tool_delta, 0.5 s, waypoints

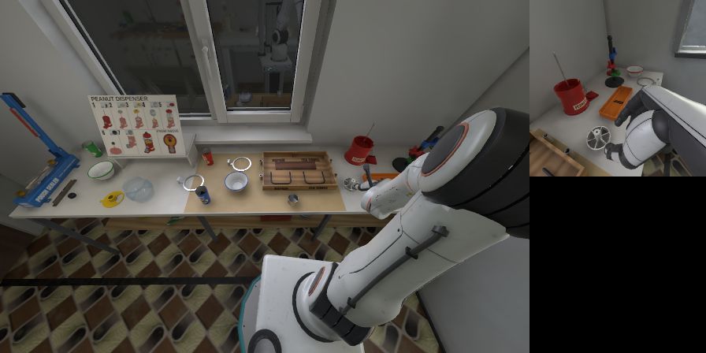R 460 675 477, -11 78 61, 98 -1 18, 24, tips 21 35 177, 22 98 178, 9 61 105, -14 57 94, -31 56 85. Base. Camera 1589, 0 79 62, 100 0 0

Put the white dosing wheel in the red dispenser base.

R508535602t500500500i500500500m500500500r500501499l500500499
